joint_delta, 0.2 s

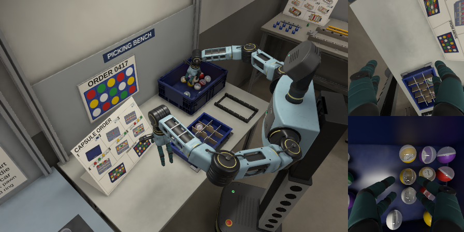R joints 85 56 -97 66 -102 73 -51, 578 -473 94, 14 -21 -97, -44 -89 13, 42, tips 19 -29 131, 19 29 131, -19 29 131, -19 -29 131. L joints 107 43 -101 78 -78 93 -16, 550 254 250, 0 0 -100, 64 -77 0, 112, tips 19 66 131, 19 -66 131, -19 -66 131, -19 66 131. Torso joints 761. Base. Camera 311 874 1160, 19 -66 -72, -96 -28 0

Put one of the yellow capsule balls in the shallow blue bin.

R494502497491495484494501t500500500i500500500m500500500r500499500 L500501500500500500500500t500500500i500500500m500500500r500500500 B500500500
